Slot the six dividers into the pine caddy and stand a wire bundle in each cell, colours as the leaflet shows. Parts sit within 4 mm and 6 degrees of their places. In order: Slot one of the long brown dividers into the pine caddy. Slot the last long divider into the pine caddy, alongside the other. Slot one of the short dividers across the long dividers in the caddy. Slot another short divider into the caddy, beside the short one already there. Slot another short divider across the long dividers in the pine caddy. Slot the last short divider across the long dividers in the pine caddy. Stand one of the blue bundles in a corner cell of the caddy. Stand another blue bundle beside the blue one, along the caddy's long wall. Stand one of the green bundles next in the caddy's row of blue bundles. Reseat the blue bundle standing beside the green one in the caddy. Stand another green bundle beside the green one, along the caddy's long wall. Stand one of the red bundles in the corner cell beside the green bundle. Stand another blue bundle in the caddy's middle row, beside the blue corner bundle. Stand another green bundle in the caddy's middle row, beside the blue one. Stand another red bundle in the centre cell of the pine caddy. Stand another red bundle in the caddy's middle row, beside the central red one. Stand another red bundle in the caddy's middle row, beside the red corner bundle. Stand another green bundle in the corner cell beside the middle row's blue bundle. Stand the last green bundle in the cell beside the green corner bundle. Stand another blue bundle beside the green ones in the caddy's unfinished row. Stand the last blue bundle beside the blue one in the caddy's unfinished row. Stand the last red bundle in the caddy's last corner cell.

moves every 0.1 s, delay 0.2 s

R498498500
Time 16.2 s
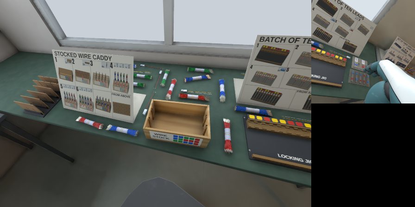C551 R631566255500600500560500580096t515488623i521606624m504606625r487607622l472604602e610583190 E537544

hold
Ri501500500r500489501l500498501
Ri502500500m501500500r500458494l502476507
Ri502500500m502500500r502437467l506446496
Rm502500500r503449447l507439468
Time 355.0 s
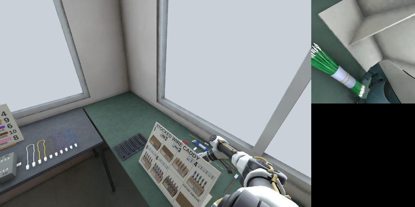C532 R560698375478588542412500453016t515525624i515568626m506543574r490540566l479539560e580607305 E460532

Rt500502500i500496499
Rt501503499i501495498m500500498r500500498l500501498
Ri501496498m500500497r500500497l500500498
Rt500504499l500500497
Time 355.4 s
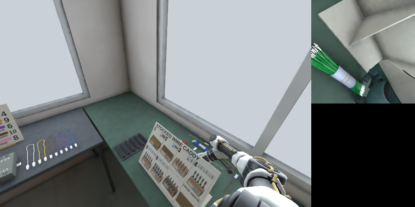C532 R560698375478588542412500453012t515526625i515564626m506543574r490540565l479539559e580607305 E460532

Ri500497499m500500497r500501498l500500498
hold
hold
R499490499498500498500
R499481499495499497500
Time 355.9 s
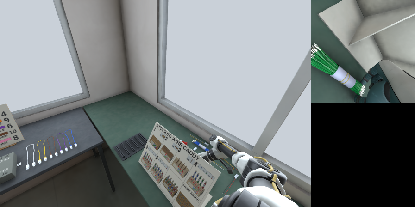C532 R560698375478588542412500453012t515526625i515564625m506544570r490541562l478539556e580607305 E460532

R499470501492498495500
R499463501489496494500
R499457502487495492500
R499453502486494492500
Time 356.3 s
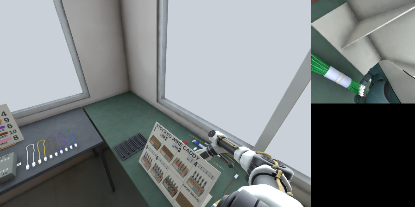C532 R560688375482593532413501450012t515527625i515564625m506544569r490541562l478539556e584601307 E460532

R499453502486493491500
R499455502487493491500
R499460501489494492500
R500466500490494493500
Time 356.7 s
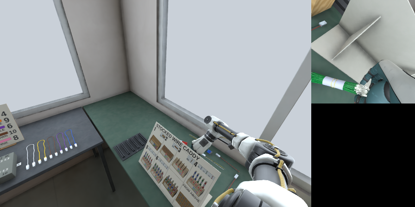C533 R560670376492599513418501442012t515527624i515564625m506544569r490541562l478539556e583594312 E460532

R500473500492495495500
R499479499494497496500
R499488499497498497500
R499494498
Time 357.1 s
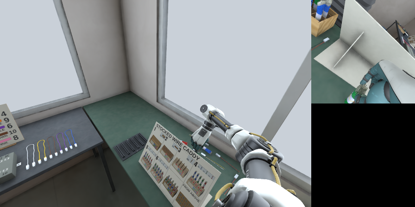C533 R561659376499600501422500437012t515527624i515564625m506544569r490541562l478539556e578594317 E460532

hold
hold
hold
R494490502500501500500t501508498i501493499r500500499l500501499
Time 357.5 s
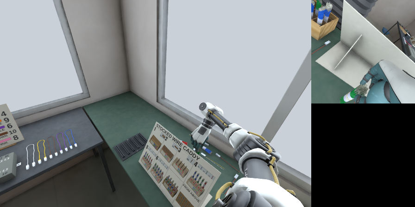C533 R561658376500600500423500436012t515527624i515564625m506544569r490541562l478539556e578594317 E460532

R488479506501502499500t502514496i502488497m500500498r500500498l501501498
R482466510502502499500t502518495i503484495m500500497r500500497l501501498
R479458512502503499500m500500497l501501498
R476452513503504499500i502483494m500500497r500501497l500500498
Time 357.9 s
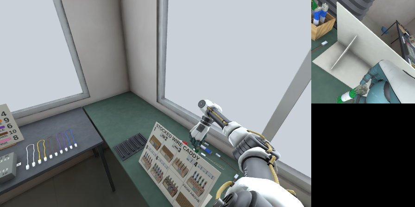C533 R557651379501600501422502438010t515528624i516563626m506544568r490541560l479540555e578592318 E460532

R474450513504504499500t502517495m500500497l500500498
R474448512505504500500r500501497l500500498
R474447511505505501500
R474448509506505501500m500501499r499501498l500501499
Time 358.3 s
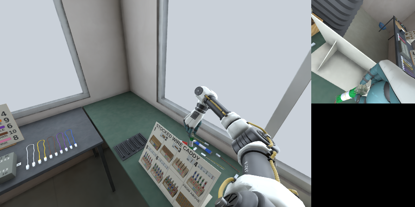C533 R547632385503600506419506442010t515529624i515563625m507544564r490542557l479541552e576587321 E460532

R473447507507505502500
R473447504507505502500
R473447501507505503500
R471448496507504504500
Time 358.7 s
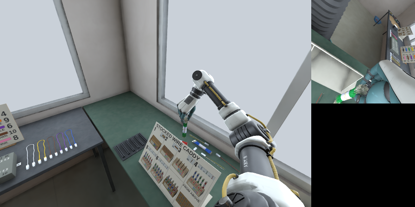C533 R535608389501599516414509450010t515528624i515563625m507545563r489543556l478542551e574583324 E460532

R470451491505504505500
R468460484502502505500
R466473479499500506500
R464492475495499505500
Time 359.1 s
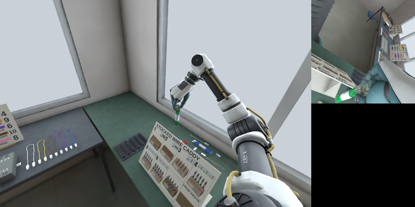C533 R523590386496598522411506454010t515528624i515563625m507545563r489543556l478542551e572580327 E460532

R465511472492498502500
R469529472491499499500
R475538473491499497500
R481540476491500496500
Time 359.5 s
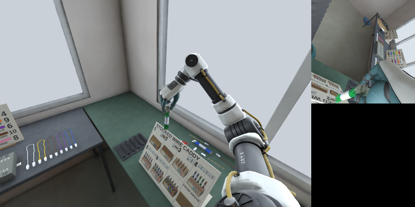C533 R511594376494599513412500452010t515528624i515563625m507545563r489543556l478542551e571584326 E460532

R486536479493501496500
R489530483494501497500
R493522486496501498500
R496511492498500499500
